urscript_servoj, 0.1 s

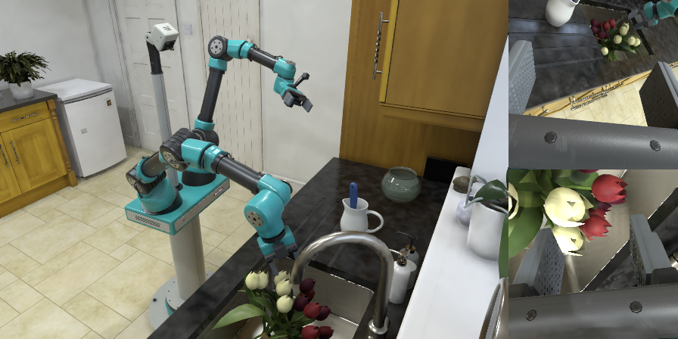R joints 10 46 54 -10 60 40, 793 -467 1027, 30 12 -95, 71 63 31, 59. L joints 1 1 107 72 37 104, 547 221 1268, 71 -67 -21, -55 -72 43, 94. Camera 1121 -1214 1748, -44 78 -46, 88 48 -3
servoj([0.1737, 0.8039, 0.9512, -0.1802, 1.0488, 0.7024]) # right
rq_move(95) # right
servoj([0.0119, 0.0185, 1.8667, 1.2499, 0.6414, 1.8099]) # left
rq_move(0) # left

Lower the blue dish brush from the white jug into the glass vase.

servoj([0.1709, 0.7436, 1.0525, -0.0088, 0.9204, 0.7912]) # right
servoj([0.0068, 0.1060, 1.8633, 1.4239, 0.6197, 1.5809]) # left
